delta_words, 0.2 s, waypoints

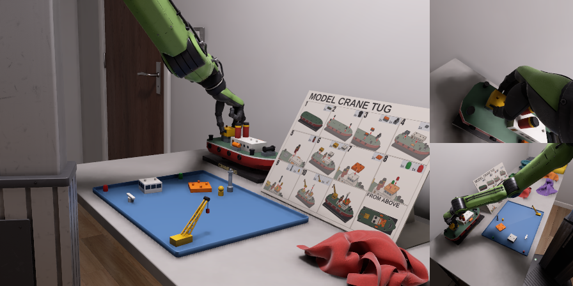R 51 283 1497, 0 100 -1, 84 0 54, 30, tips 15 24 124, 23 69 125, 6 69 125, -10 43 56. Base. Camera 397, 1 22 98, 100 -2 0

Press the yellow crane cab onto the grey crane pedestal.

R right 2 down 17 near 5 tipaway 0 close 15t504539483i498479493m499480492r500500500
